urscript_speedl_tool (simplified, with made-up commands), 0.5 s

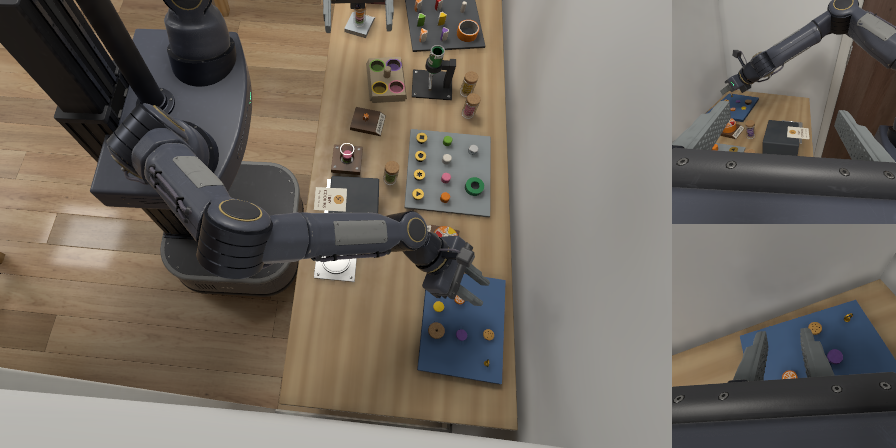R 265 921 234, 73 61 -32, -41 0 -91, 34. L 33 724 726, 0 7 -100, -100 2 0, 110. Base. Camera 1033, -2 92 38, 100 2 0

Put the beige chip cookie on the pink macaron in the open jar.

right: speedl(in_tool([-0.019, 0.087, 0.140, -0.05, 0.00, 0.04]), a=5)
right: rq_move(177)
left: speedl(in_tool([0.000, 0.000, 0.000, 0.00, 0.00, 0.00]), a=5)
left: rq_move(0)
set_base([0.000, 0.000, 0.000])
